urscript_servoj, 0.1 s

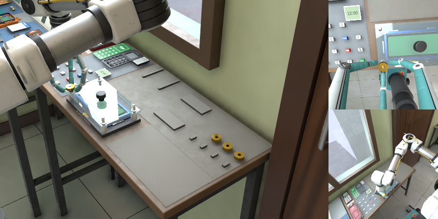R joints 110 2 -100 120 98 -75 -126, 371 165 57, 0 0 -100, -47 -88 0, 33, tips 0 -23 199, 19 12 200, -20 12 199. Torso joints 265. Base. Camera 42 -926 782, 42 69 -59, 86 -51 1
servoj([1.9247, 0.0392, -1.7466, 2.1002, 1.7018, -1.3144, -2.1952])
rq_move(206)
set_thumb([0.000, -0.023, 0.199])
set_index([0.019, 0.012, 0.200])
set_middle([-0.020, 0.012, 0.199])
set_torso([0.265])
set_base([0.000, 0.000, 0.0000])

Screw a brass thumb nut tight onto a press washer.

servoj([1.9018, 0.0456, -1.7214, 2.1042, 1.6878, -1.3483, -2.8605])
rq_move(219)
set_thumb([0.000, -0.019, 0.199])
set_index([0.015, 0.009, 0.199])
set_middle([-0.017, 0.010, 0.199])
set_torso([0.262])
set_base([0.000, 0.000, -0.0001])
